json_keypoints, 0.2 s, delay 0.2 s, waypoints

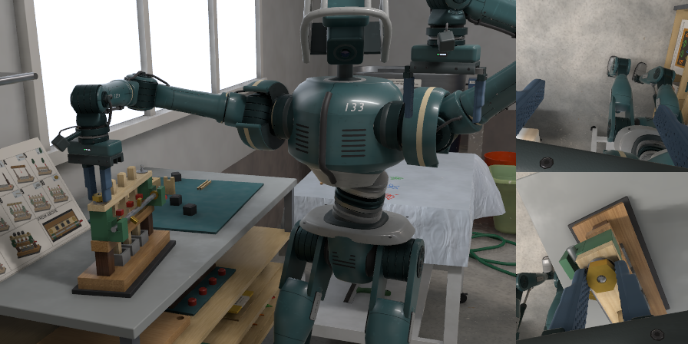R 484 -382 225, -1 1 -100, 12 -99 -1, 27. L 299 297 419, 0 0 -100, 0 -100 0, 110. Base. Camera 1412 558 613, -83 -49 -26, -50 87 -2
{"right": {"points": [484.7, -383.2, 344.8, 480.9, -358.9, 225.0, 486.5, -405.5, 224.5]}, "left": {"points": [299.1, 297.0, 539.2, 299.0, 232.1, 419.2, 299.0, 362.1, 419.2]}, "base": [0.0, 0.0, 0.000]}

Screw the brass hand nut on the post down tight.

{"right": {"points": [486.2, -385.2, 344.8, 495.4, -368.9, 224.8, 474.0, -398.9, 224.7]}, "left": {"points": [299.6, 297.0, 539.8, 299.6, 232.0, 419.8, 299.6, 362.0, 419.9]}}
